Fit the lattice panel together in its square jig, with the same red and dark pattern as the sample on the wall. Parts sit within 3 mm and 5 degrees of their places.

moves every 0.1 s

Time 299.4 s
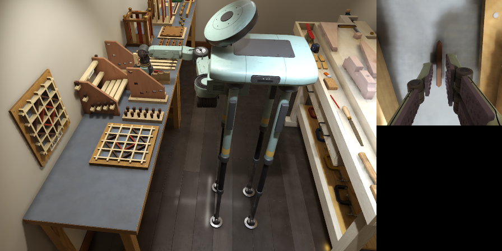C543 R425771656500600500521500598017e515711642

R500508500
hold
R501500500500501500500
hold
hold
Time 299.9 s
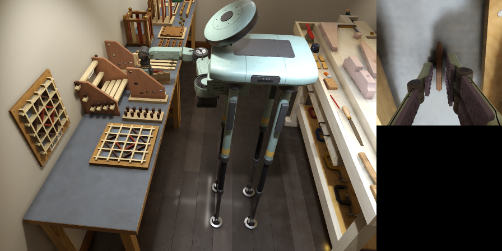C543 R425773656500600500522500598017e515712642

R499500500500500500483
hold
R500500500
hold
hold
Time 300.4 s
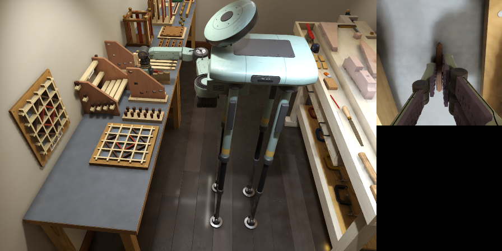C543 R425773656500600500522500598008e515712642

hold
R500497500
R500484500
R500467500
R500450500
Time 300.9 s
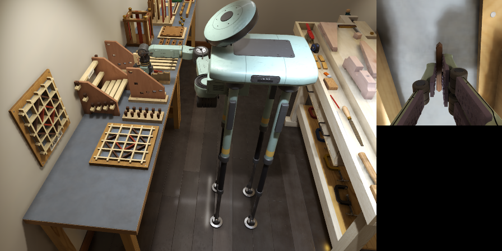C543 R425766656500600500522500598007e515709642

R500440500
R500435499
R500434498500499500500
R499437493500498500500
R497438485500496500500
